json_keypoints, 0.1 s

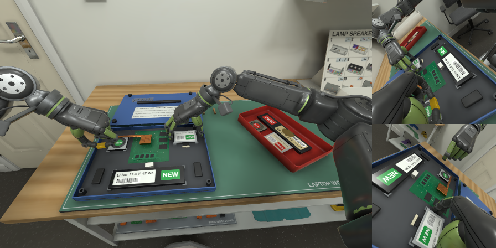R 457 -53 816, -2 1 -100, 5 100 1, 87, tips 15 -4 124, 24 98 125, 7 98 125, -10 40 62, -22 40 57. L 406 195 853, 0 -1 -100, 5 100 -1, 10, tips 17 -29 107, 18 -63 108, 6 -45 63, -10 -43 55, -22 -42 50. Base. Head -7 43. Camera 104 -9 1200, 72 -9 -68, -12 -99 0
{"right": {"points": [459.2, -53.3, 935.8, 454.2, -106.1, 815.5, 460.0, 1.1, 816.2], "thumb": [15.3, -4.1, 124.4], "index": [23.7, 98.1, 125.4], "middle": [6.5, 98.4, 125.2], "ring": [-9.8, 40.0, 62.3], "little": [-22.0, 40.2, 57.1]}, "left": {"points": [405.9, 196.1, 973.4, 406.9, 209.9, 853.3, 405.5, 179.7, 853.6], "thumb": [17.3, -28.9, 106.9], "index": [17.6, -63.4, 108.3], "middle": [6.3, -44.9, 62.9], "ring": [-10.0, -43.2, 55.3], "little": [-22.2, -41.5, 50.4]}, "base": [0.0, 0.0, 0.000], "head": [-0.124, 0.751]}

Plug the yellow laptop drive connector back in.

{"right": {"points": [459.3, -53.5, 935.7, 454.4, -106.4, 815.4, 460.2, 1.0, 816.1], "thumb": [15.5, -4.4, 124.4], "index": [23.2, 98.2, 125.4], "middle": [6.6, 98.1, 125.2], "ring": [-9.8, 40.0, 64.3], "little": [-21.8, 40.1, 58.0]}, "left": {"points": [407.8, 165.3, 973.3, 408.7, 174.1, 853.2, 407.8, 154.1, 853.4], "thumb": [17.4, -36.9, 102.9], "index": [19.7, -53.0, 103.1], "middle": [6.3, -44.9, 62.8], "ring": [-10.2, -43.0, 55.4], "little": [-21.7, -41.5, 50.9]}}
